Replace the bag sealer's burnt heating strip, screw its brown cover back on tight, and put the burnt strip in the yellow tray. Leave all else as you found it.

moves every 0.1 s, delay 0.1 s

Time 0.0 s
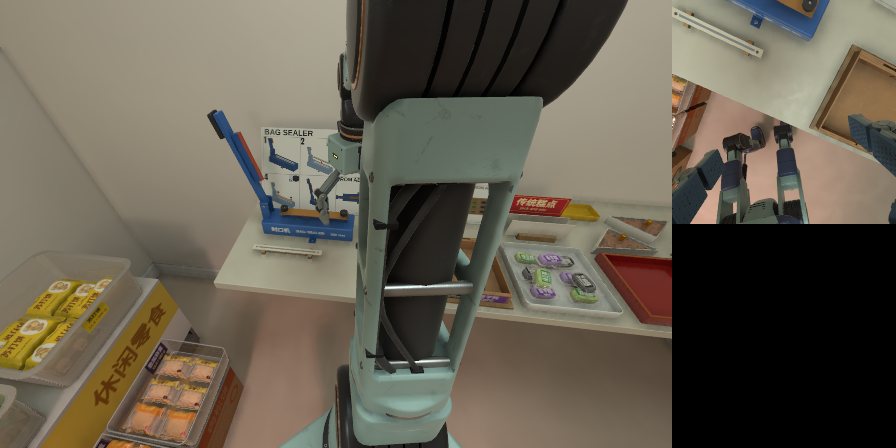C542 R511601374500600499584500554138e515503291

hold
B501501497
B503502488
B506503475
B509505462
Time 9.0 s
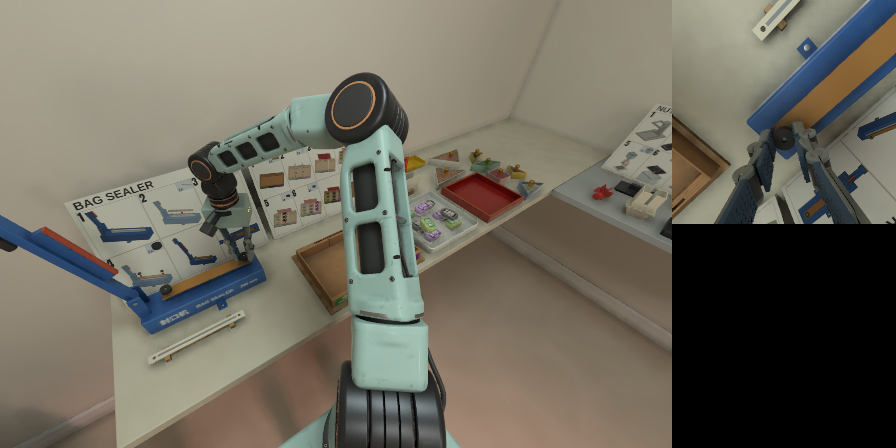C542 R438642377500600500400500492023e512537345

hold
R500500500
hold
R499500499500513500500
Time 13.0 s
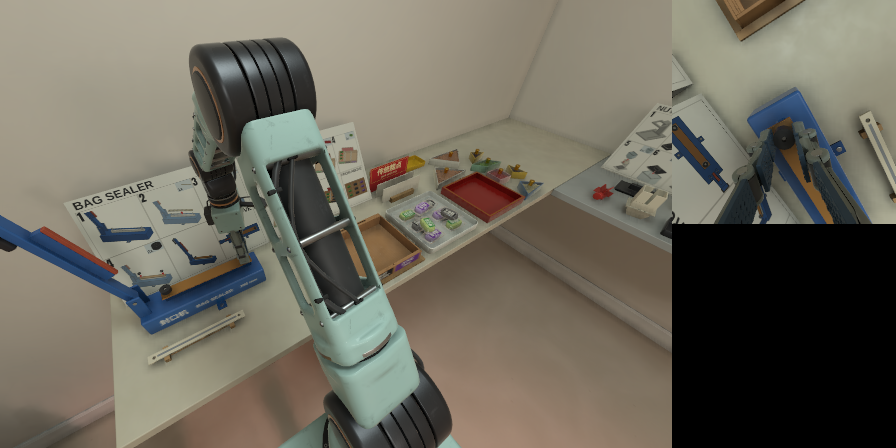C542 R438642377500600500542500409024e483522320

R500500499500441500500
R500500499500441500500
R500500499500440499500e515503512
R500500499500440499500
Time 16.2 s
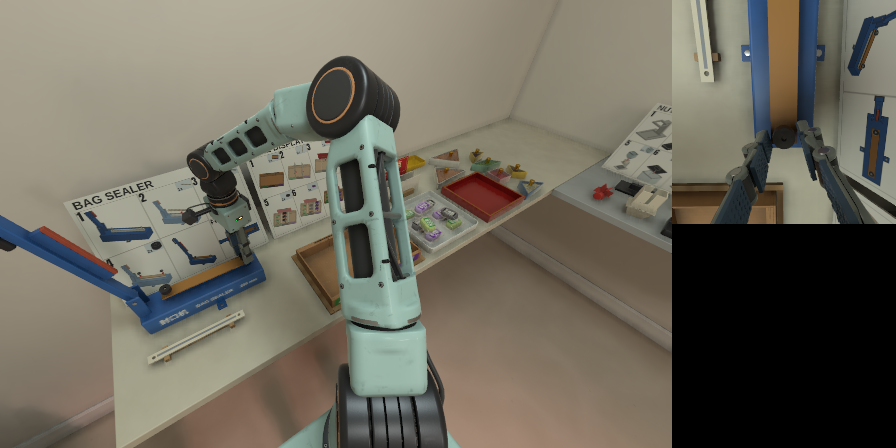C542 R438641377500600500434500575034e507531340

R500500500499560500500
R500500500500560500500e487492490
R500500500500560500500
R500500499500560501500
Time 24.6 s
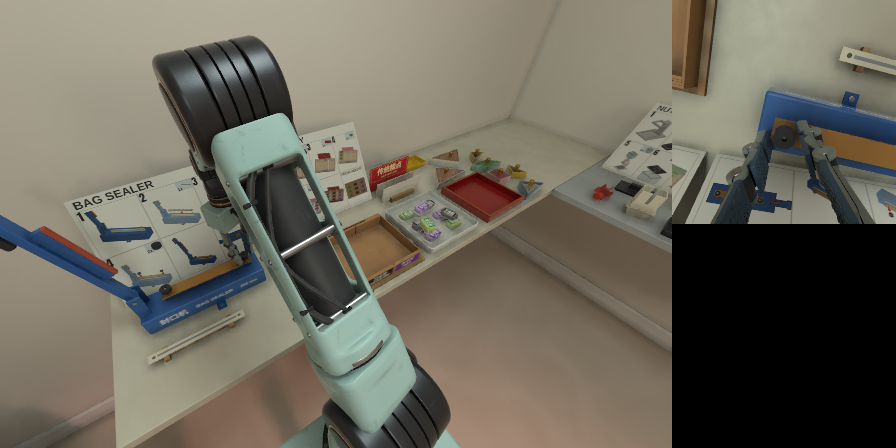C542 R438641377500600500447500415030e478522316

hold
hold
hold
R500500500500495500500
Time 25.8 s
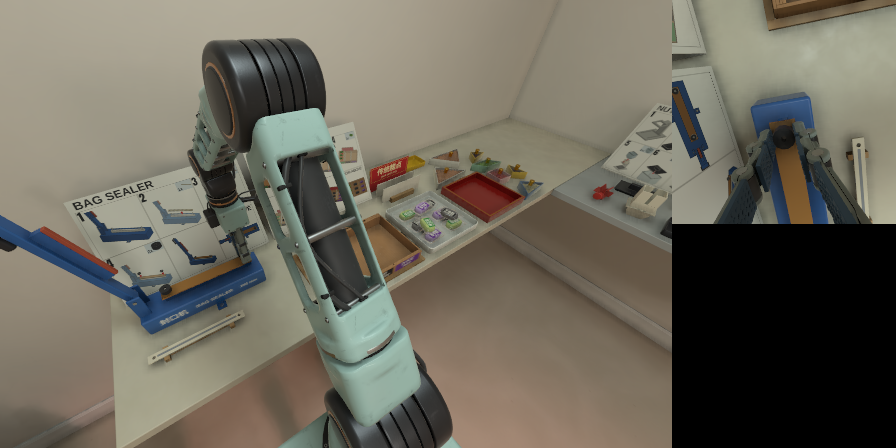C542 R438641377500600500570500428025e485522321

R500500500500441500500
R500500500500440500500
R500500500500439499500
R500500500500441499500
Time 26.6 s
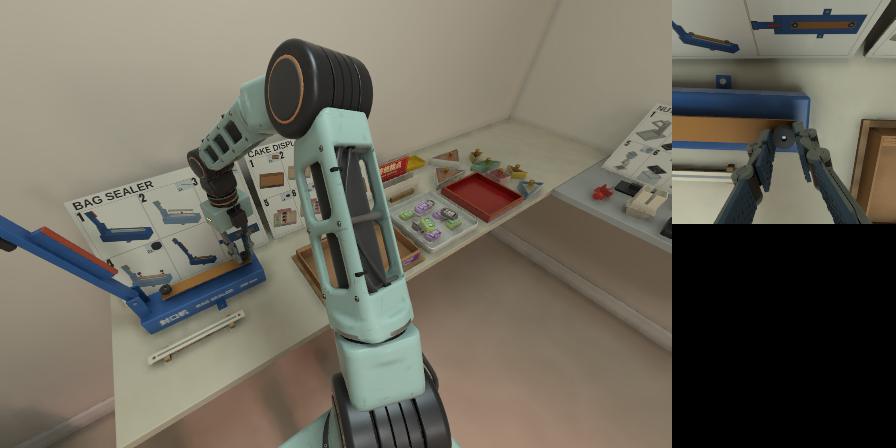C542 R438641377500600500555500584025e497525331

R500500500501440500500
R500500500501440500500
R500500500500441500500e515510513
R500500500500440500500
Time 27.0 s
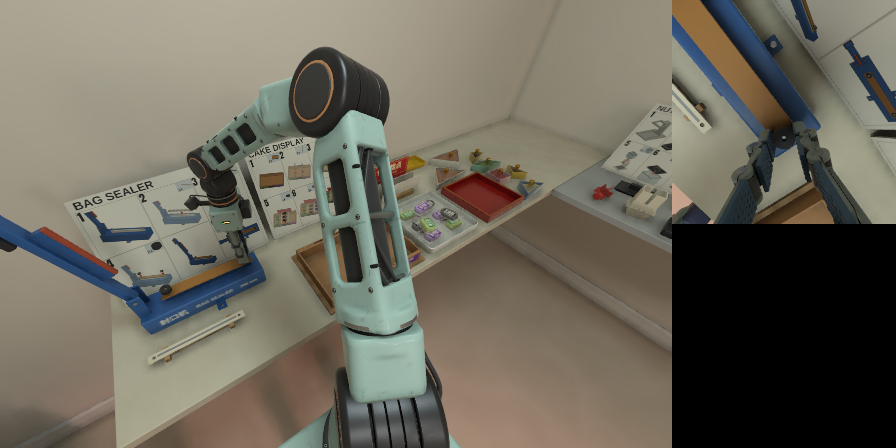C542 R438641377500600500458500591025e504529337

R500500500501441500500
R500500500501440500500e515513513
R500500500500441500500
R500500500500445500500
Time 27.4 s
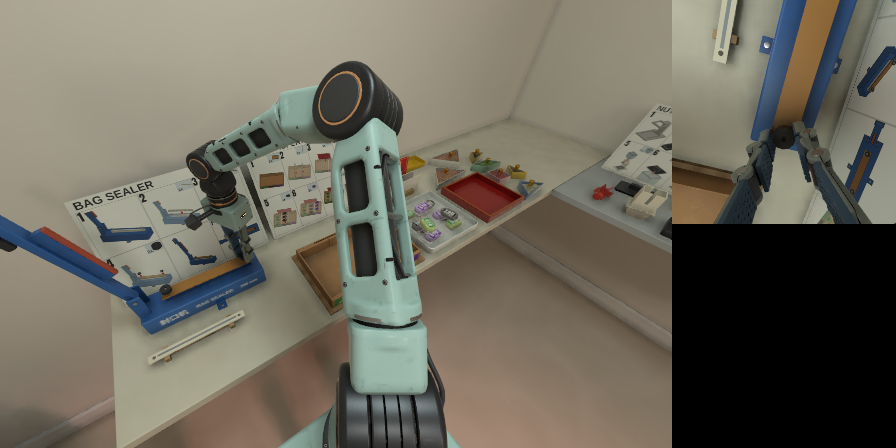C542 R438641377500600500406500534025e509533341

R500500500500465500500
R500500500500487500500
hold
hold
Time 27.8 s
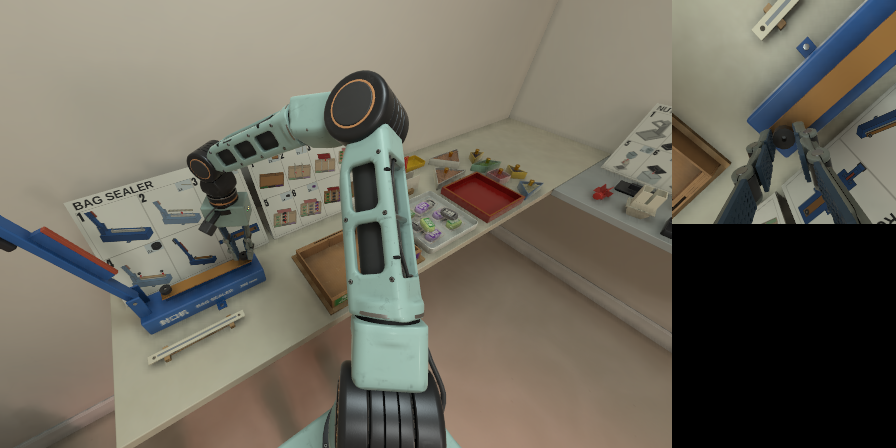C542 R438641377500600500400500492025e512537344

R500500500500501500510
R500500500500500500508
hold
hold
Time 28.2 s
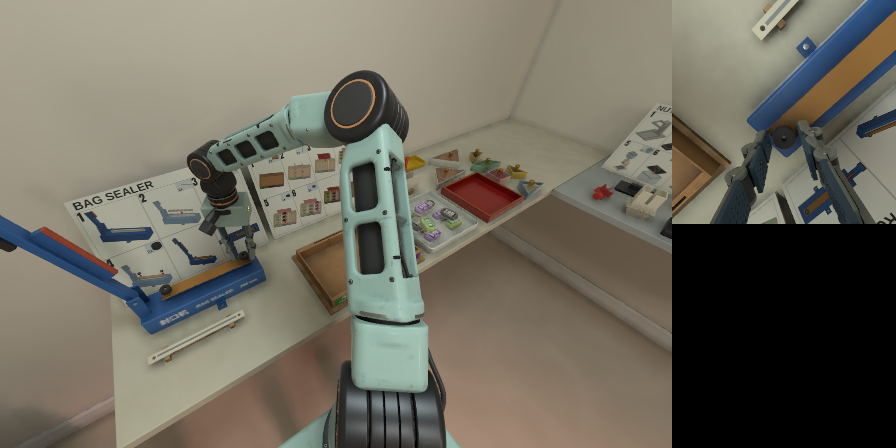C542 R437641377500600500400500492033e512537344

R500500500500505500500
R500500500500525500500
R500500500500547500500
R500499500500558500500e489488489
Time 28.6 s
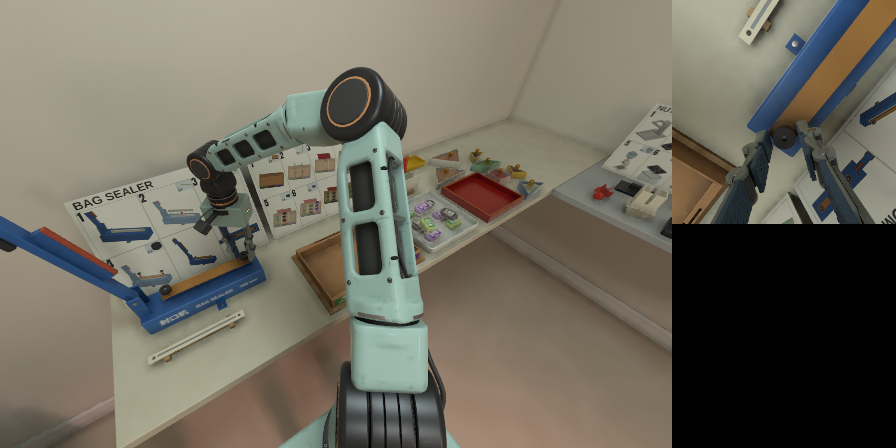C542 R438641377500600500402500517033e511535343

R500499500500561500500
R500500500500559501500
R500500500500559501500
R500500500500560500500
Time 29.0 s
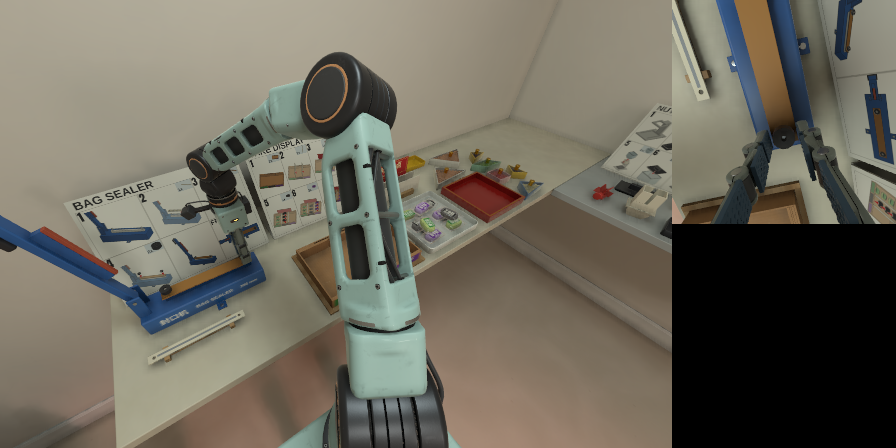C542 R438641377500600500462500593033e504529337

R500500500500560500500
R500500500500559501500e488493489
R500500500500559501500
R500500500499559500500
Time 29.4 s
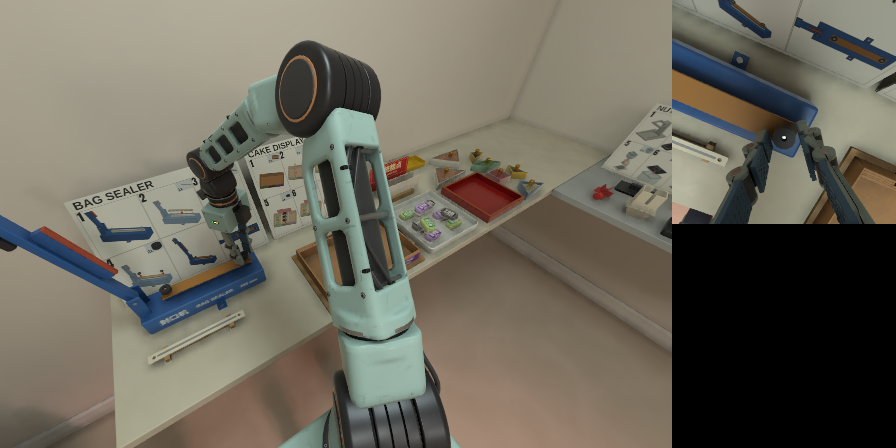C542 R438641377500600500539500592033e499526333

R500499500500560500500
R500499500500559500500
R500500499500560501500
R500500500500559501500e490496491
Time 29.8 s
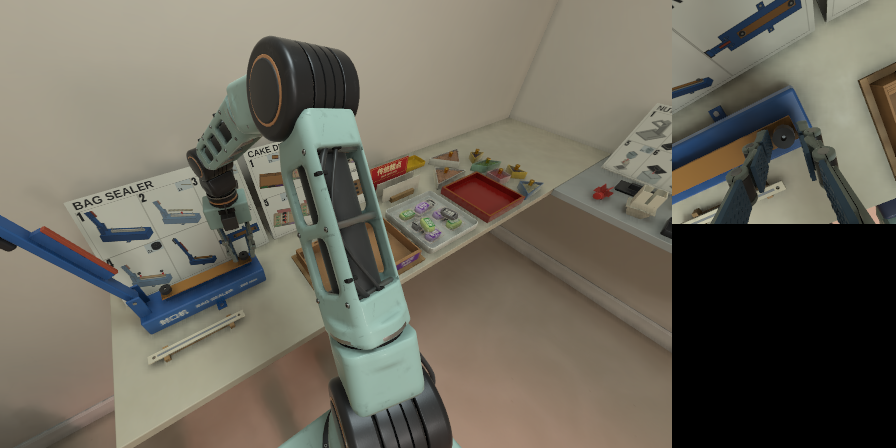C542 R437641377500600500596500527033e493523328

R500500500500560500500
R500500500500559500500
R500500500500555500467
R501500500500535500500
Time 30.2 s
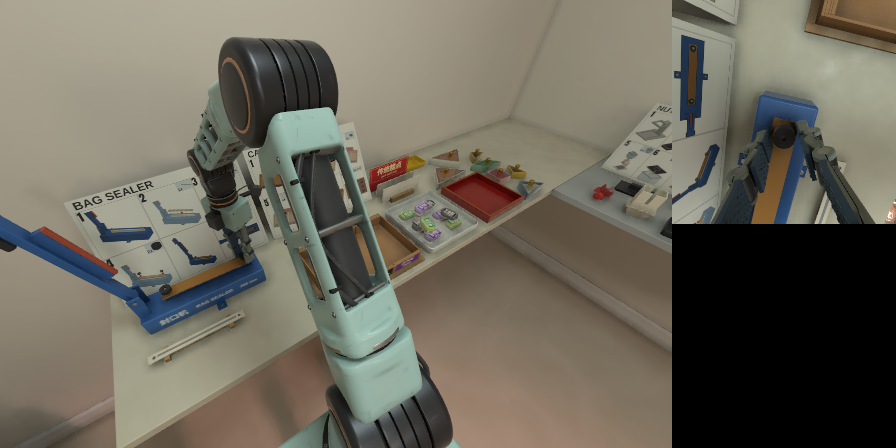C542 R438641377500600500582500442033e488522323

R500500500500513500500
hold
hold
hold
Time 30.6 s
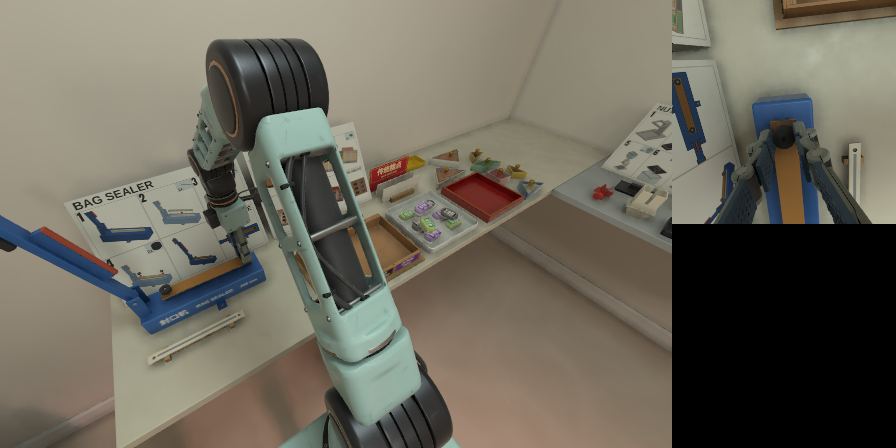C542 R438641377500600500568500426024e485522322

R500500500500496500500
R500500500500475500500
R500500500500453500500
R500500500500442500500e516502512
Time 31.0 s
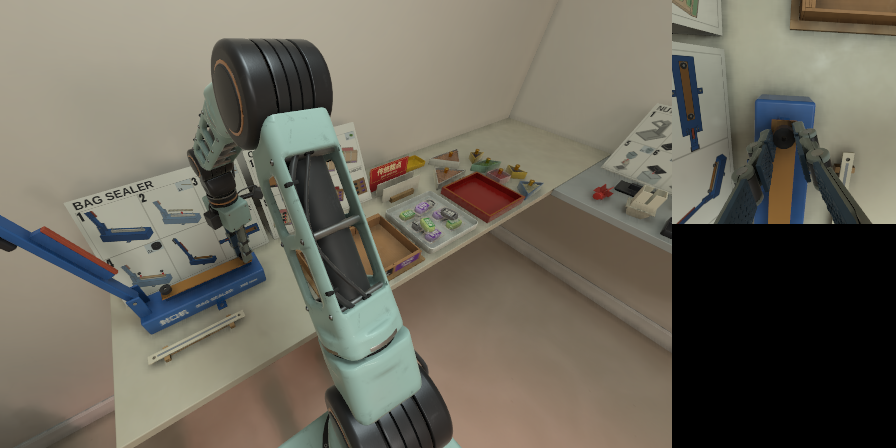C542 R438641377500600500584500446024e486522322

R500500500500441500500
R500500500500441500500
R500500500500440499500
R500500500500440499500
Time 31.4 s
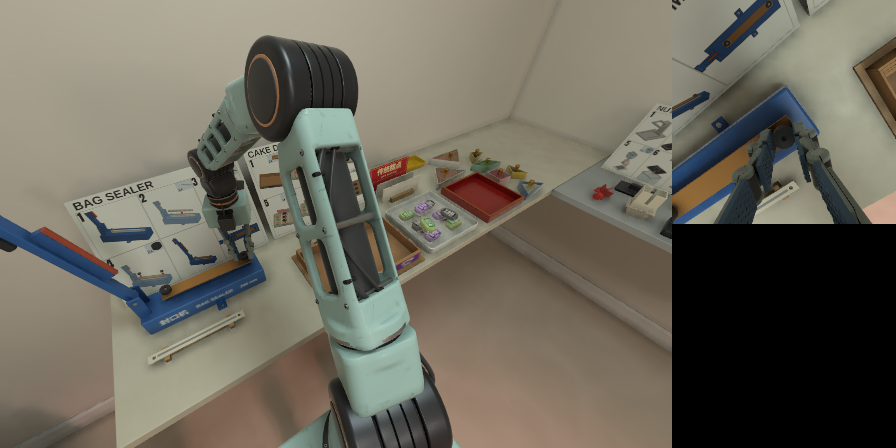C542 R438641377500600500595500531024e493523327

R500500500500439499500
R500500500500440500500e516507512
R500500500501441500500
R500500500501440500500
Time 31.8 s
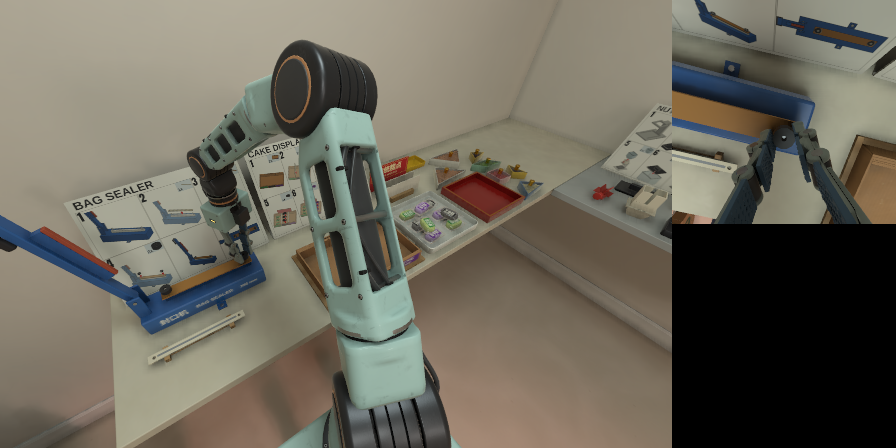C542 R438641377500600500524500597024e500526333

R500500500500440500500
R500500500500440500500e516510514
R500500500501440500500
R500499500500441500500
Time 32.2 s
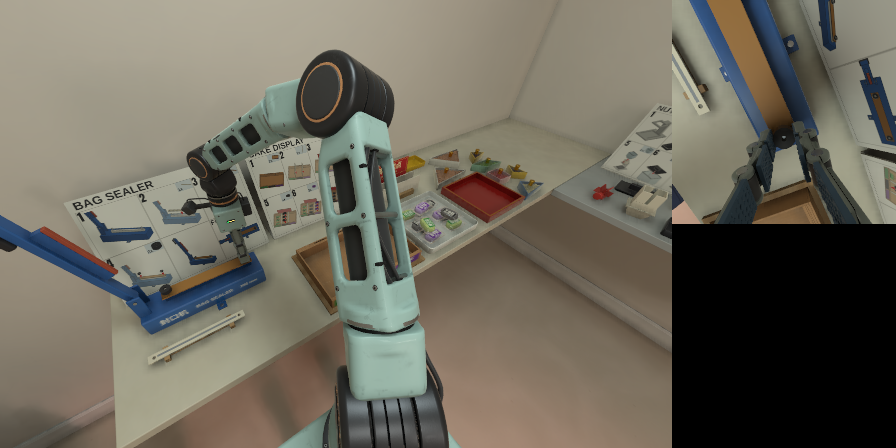C542 R438641377500600500449500586024e504529337

R500498500500440500500
R500497500500441500500e515513512
R500496500500444500500
R500498500500464500500
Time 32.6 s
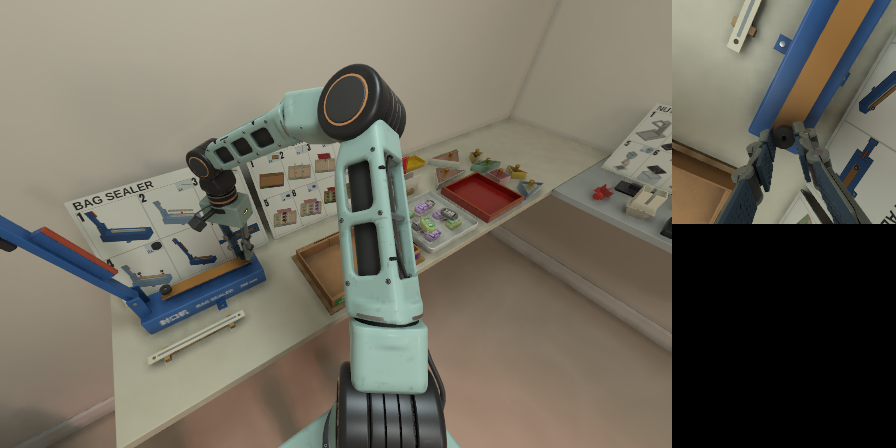C542 R437640377500600500401500513024e510534343

hold
hold
hold
R500496500500500500500
R501492498500502500500
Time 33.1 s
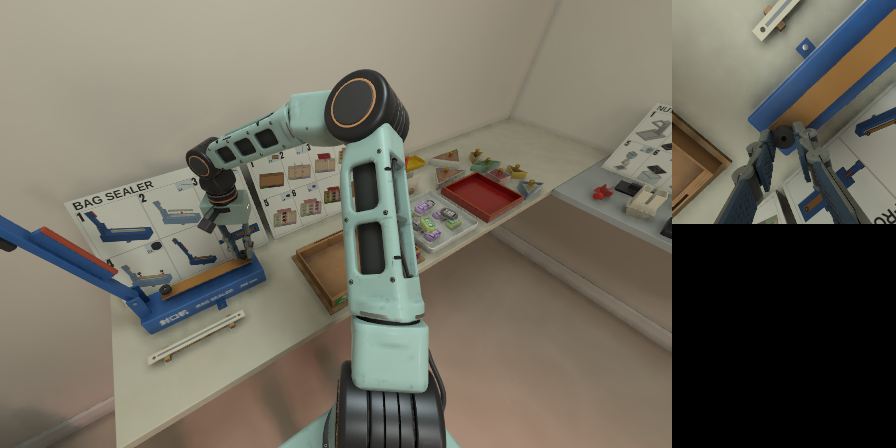C542 R437640377500600500400500493024e512536344

R507492491500515500500
R515497482500529500500
R523504474500536500500e510476478
R527512469500537500500e509477477
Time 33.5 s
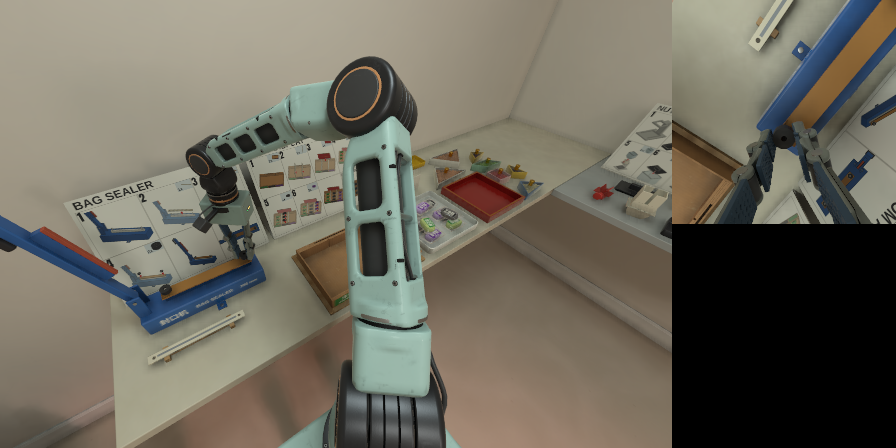C542 R442637371500600501402500522024e515528337

R526523470499538500500
R522531473499538500500
R514537483499534500500
R507538492500529500500
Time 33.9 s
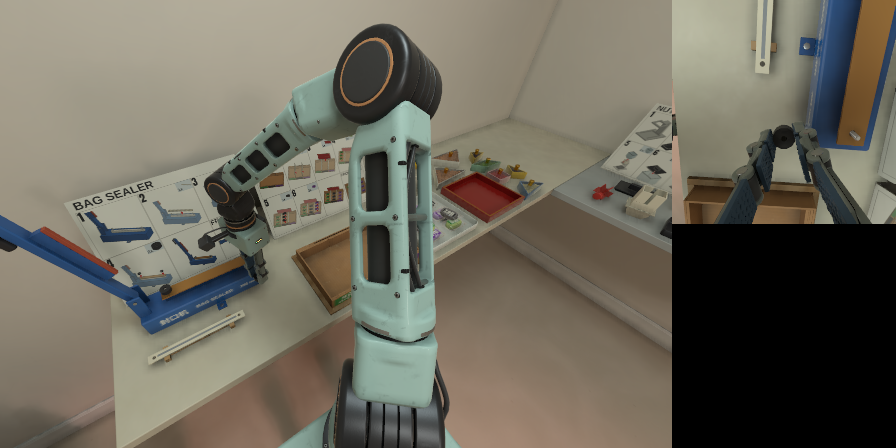C542 R451646360500600500424500565024e515523331

R502533497500518500500
R500525499500506500500
R500515500
R500507501
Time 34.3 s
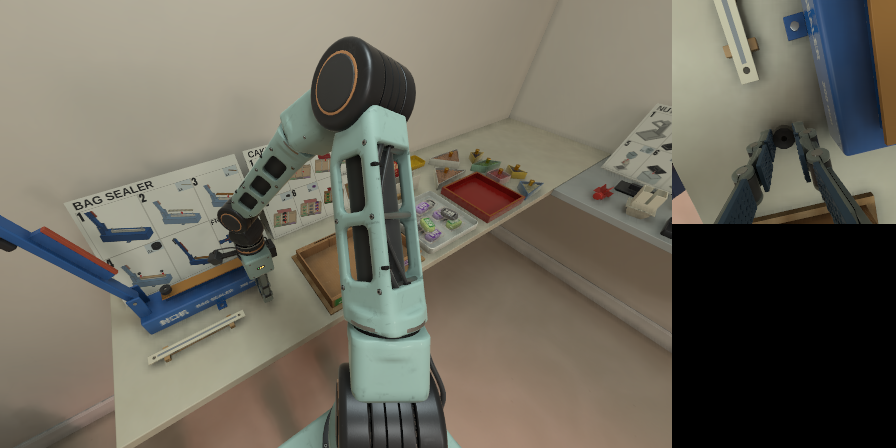C542 R453662358500600500446500584024e508527335

hold
hold
R500503501500500500512
hold
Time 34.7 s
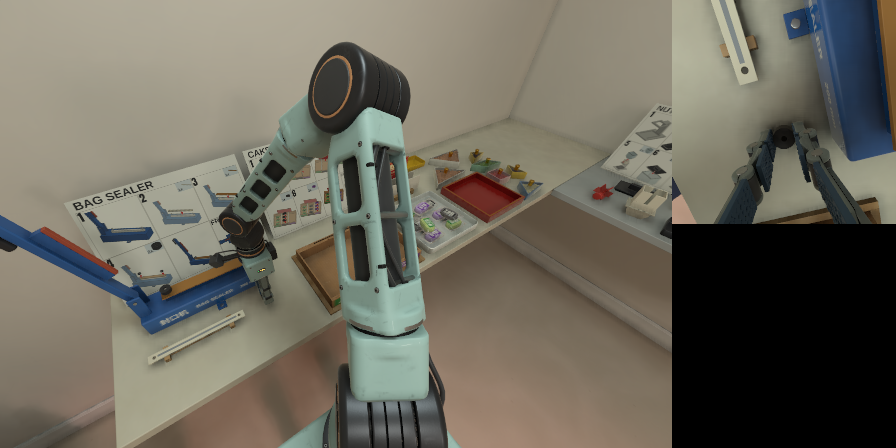C542 R453662358500600500446500584024e508527336

hold
hold
R500494499
R500485500
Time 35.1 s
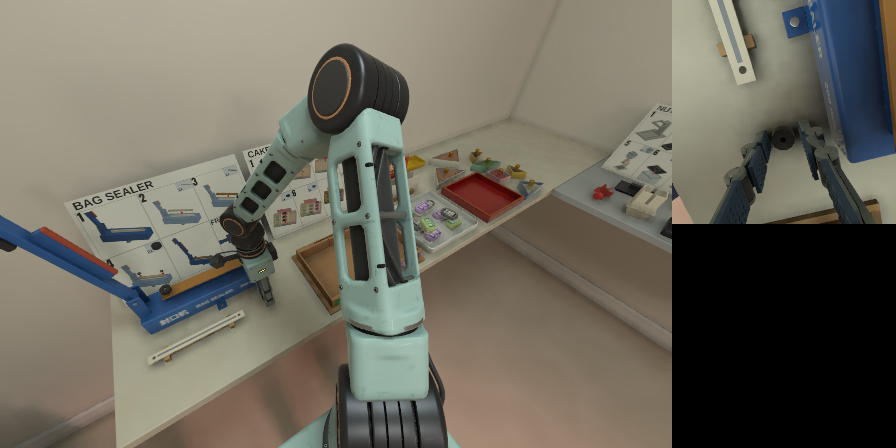C542 R453662358500600500446500584036e508527335

R499474500500504500500
R497463500500513500500
R485460498500525501500
R467463495499536501500e485489483
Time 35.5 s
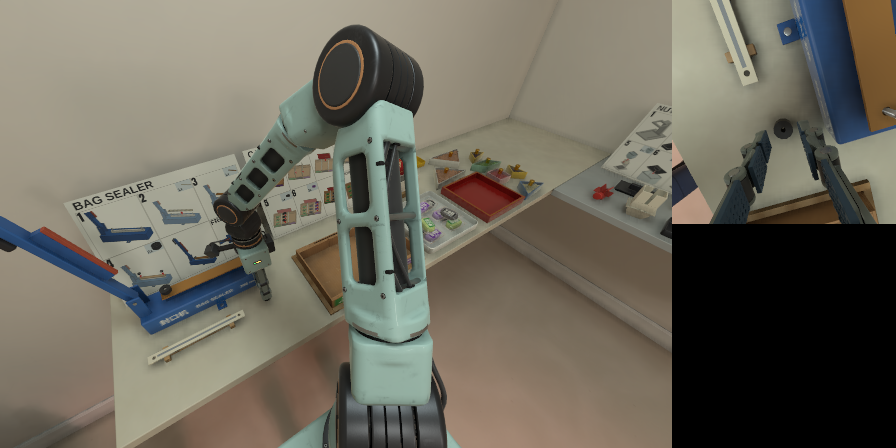C542 R452652358500600500453500588036e510522329

R451472492498543500500e472497491
R442481491498546500500e462504496
R439489491499546501500e459508498
R438490491499546501500
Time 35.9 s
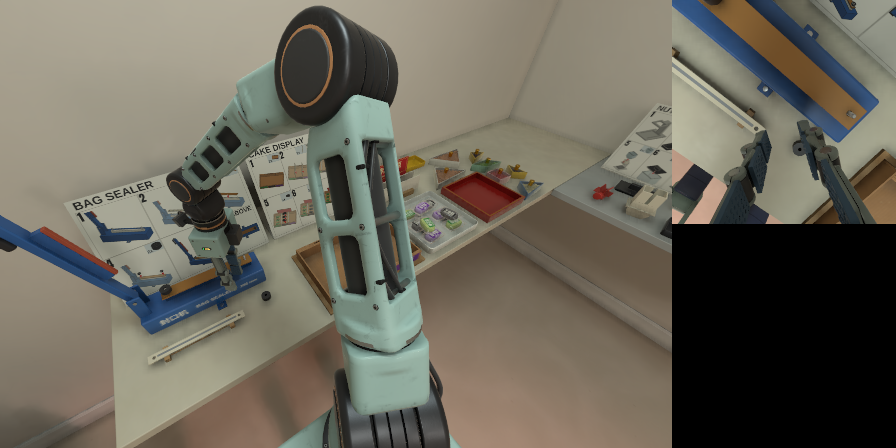C542 R434639355499600499512501599036e500519324

R439490491499546501500
R442490491499546501500
R451494492499545501500
R460498494499545501500
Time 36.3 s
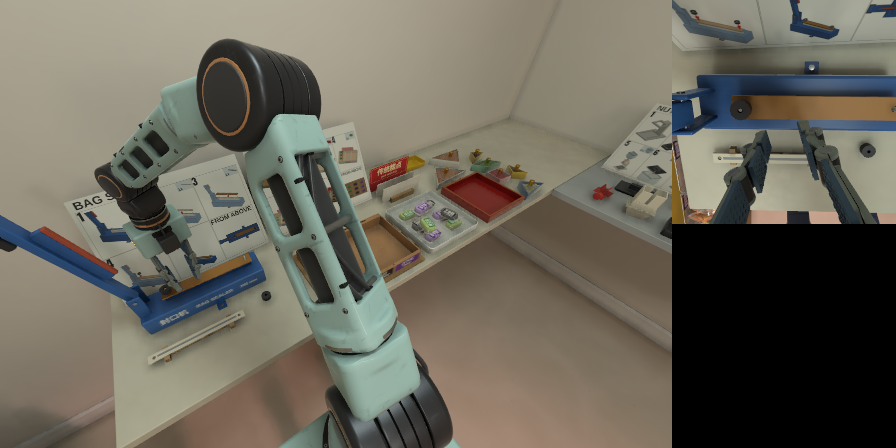C542 R408635351499600498572502569036e481524322

R474502497499538501500
R488506499500525501500
R497506500500512501500
hold
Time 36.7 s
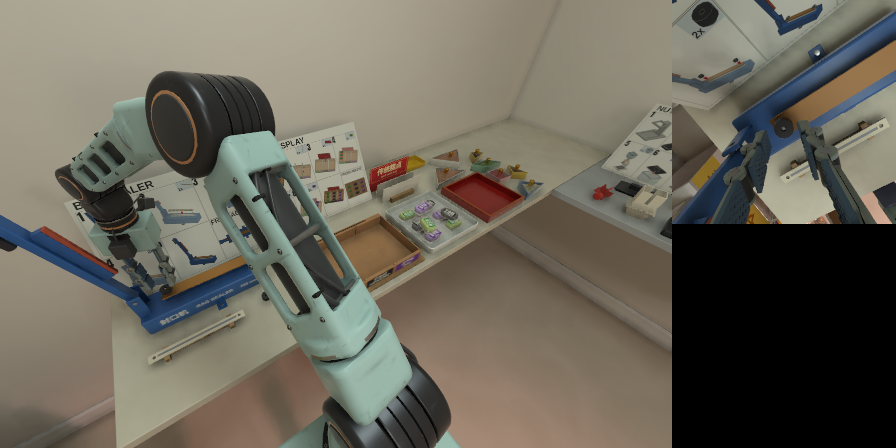C542 R396635350498600498597502522036e471528319

hold
R501500500500500500500
hold
R500505501
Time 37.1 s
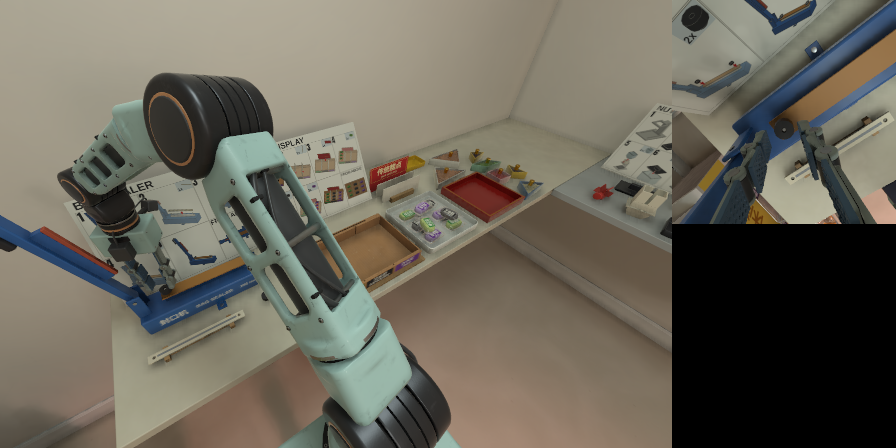C542 R396636349498600498598503518036e471528319

R500514501
R500517501
R500511501
R500504501501500500464
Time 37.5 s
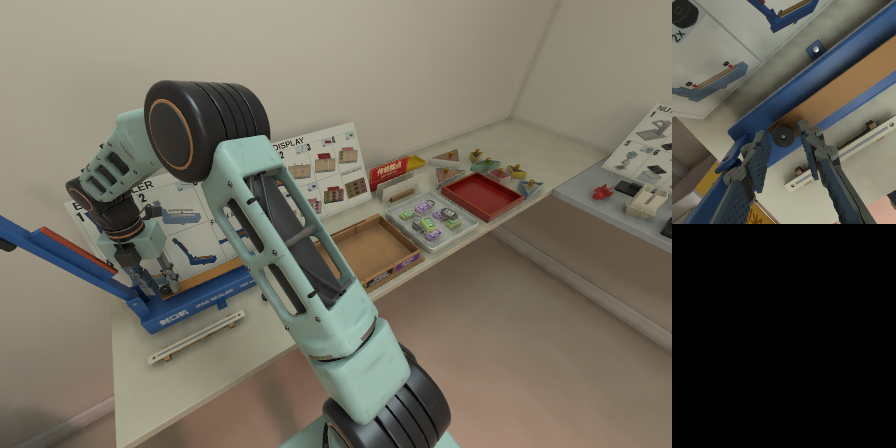C542 R396641350498600498598503518036e470530320

R500501500
R500500500500500500500
R500500500
hold
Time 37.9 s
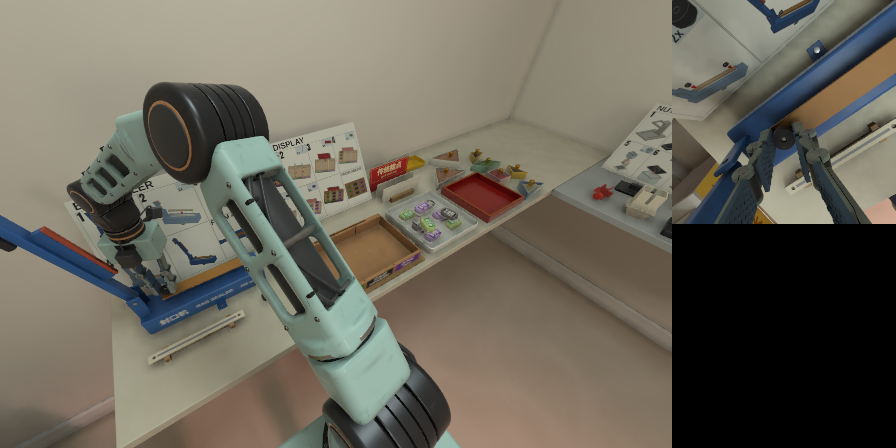C542 R396642350498600498598503518024e469530321

hold
R500500500500487500500e505502507
R500500500501463501500
R500500500501446501500
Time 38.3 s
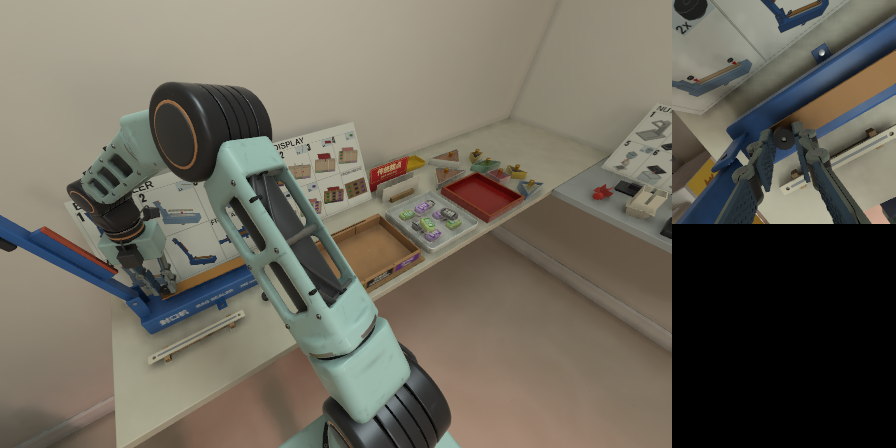C542 R396642350498600498595503532023e470531322

R501500500502440501500
R501500500502441501500
R501500500502440501500
R501500501501440501500e510510517
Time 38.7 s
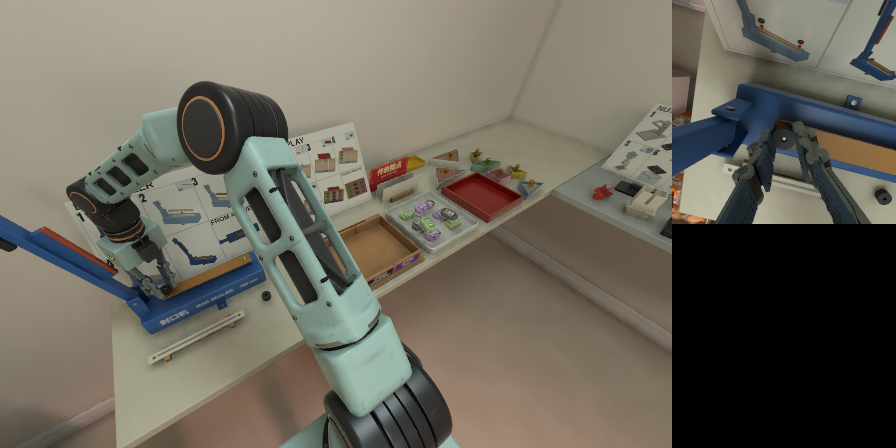C542 R396642350498600498524502597023e474534329

R501500501502440501500
R501500501502441501500
R501500501503440501500e509511515
R501500501503441501500
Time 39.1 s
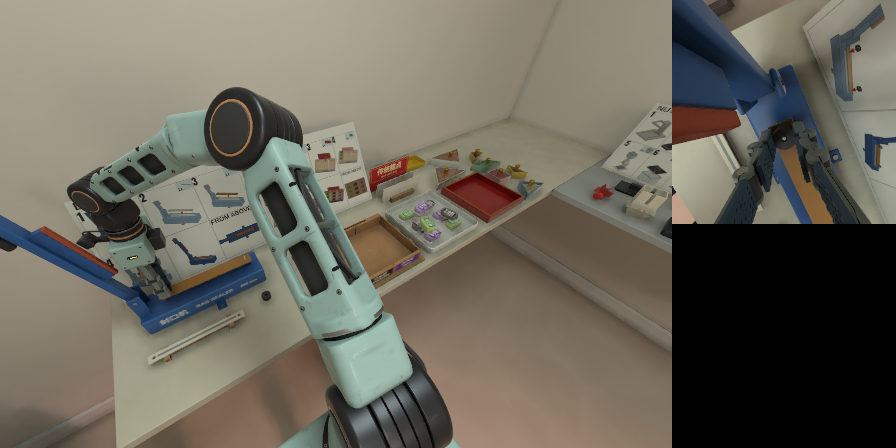C542 R396642350498600497448501586023e477538334

R501500501502441501500
R501500502502440502500
R501500502502441502500
R501500502503441502500e509512513
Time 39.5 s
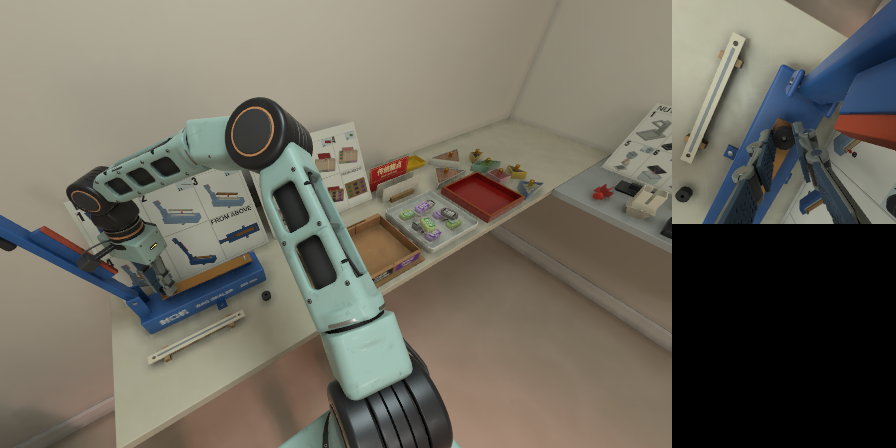C542 R396642349498600497400499503023e480544341

R500500502502440502500
R500500502502440502500
R500500502502440502500
R500500502502453502500
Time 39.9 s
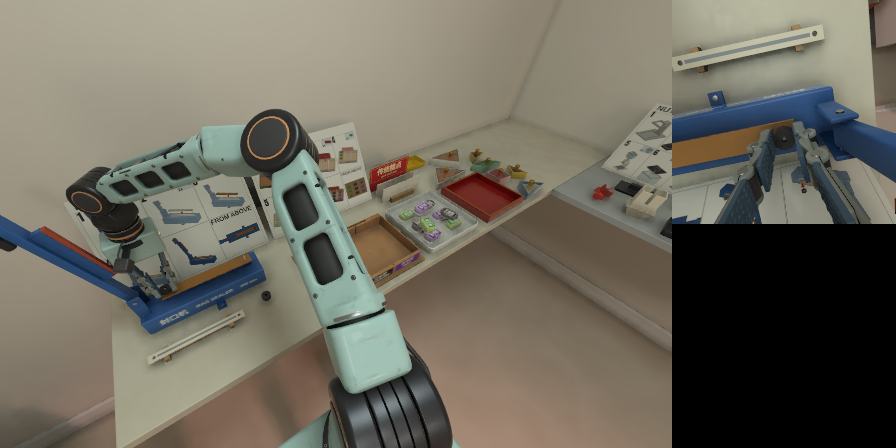C542 R396642350499600498427498431023e482549345

R500500502501478502500e505507506
hold
R500500501500500501500
hold
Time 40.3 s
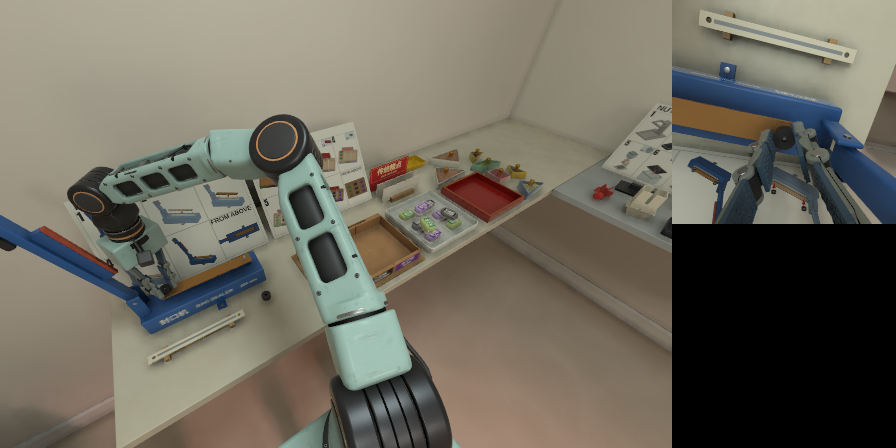C542 R396641350498600498452497412023e483552347

R499500501500500500510
hold
hold
R500501500500501501500
R500500499500514500500
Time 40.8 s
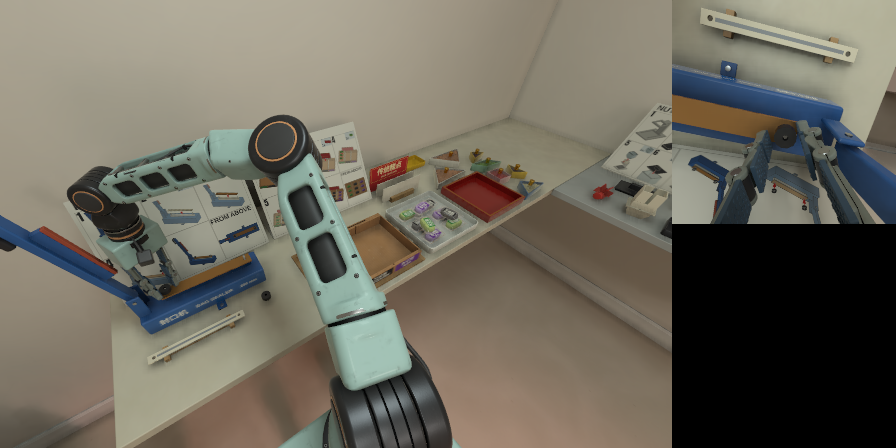C542 R396642350498600498452498412034e483552347

R500499499499537500500
R500499499498554500500
R501500500498559499500e496487491
R500500500498560499500
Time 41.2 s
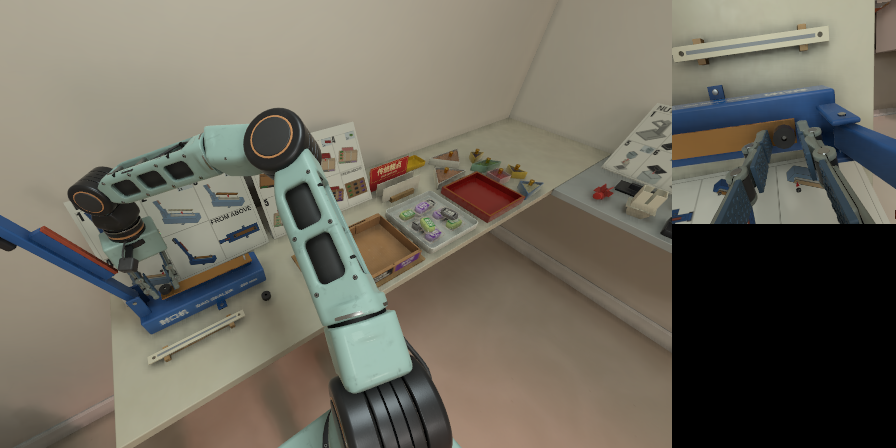C542 R396641350497600498417497444033e483548345

R499500500498560499500
R500500500498560499500
R500500500498560499500
R500499500499560499500e495489488
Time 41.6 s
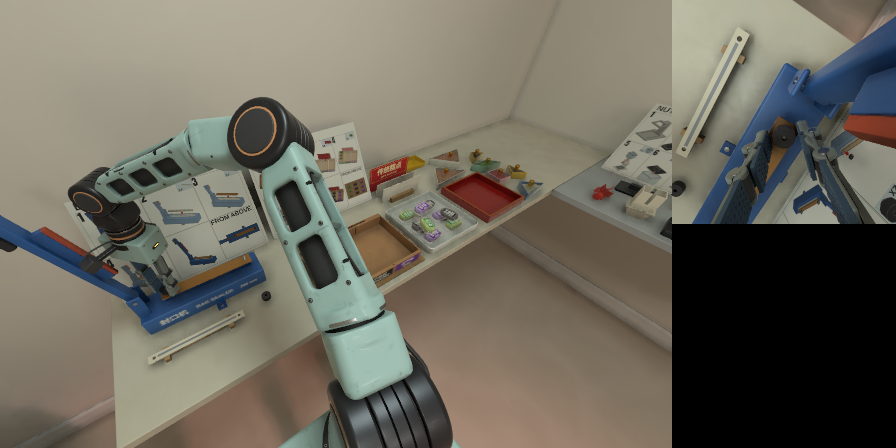C542 R396642350498600498404498529033e480542340

R500499500499559499500
R500500500498560500500
R500500500498560500500
R500500500498560499500
